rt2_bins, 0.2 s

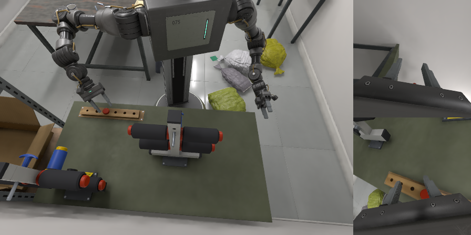R 262 -490 114, 59 31 -75, 25 -95 -20, 58. L 480 385 57, 95 -28 14, -16 -5 99, 52. Base. Camera 794 -220 884, -44 11 -89, 23 97 0

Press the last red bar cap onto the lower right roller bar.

0 114 116 115 106 122 154 121 128 128 128 128 128 128 134 128 128 128
